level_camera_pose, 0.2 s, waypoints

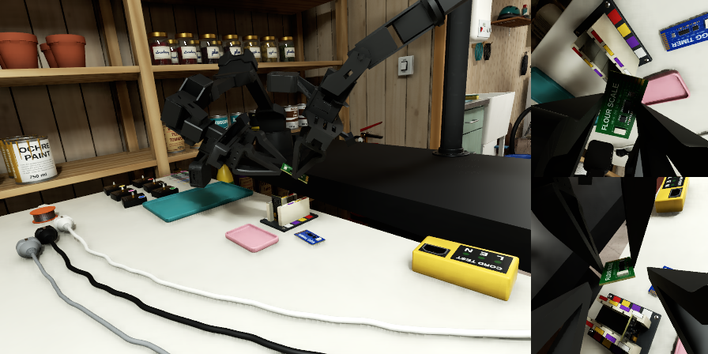R 8 129 547, 84 54 -12, -23 14 -96, 46. L 43 135 540, -50 83 25, -24 15 -96, 27. Camera 248, -2 26 97, 100 9 0
R502532387584554488477514404046 L511534385450583525476515404027

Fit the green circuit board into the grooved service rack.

R503533387584553488477514404046 L511534385451583525476515404024
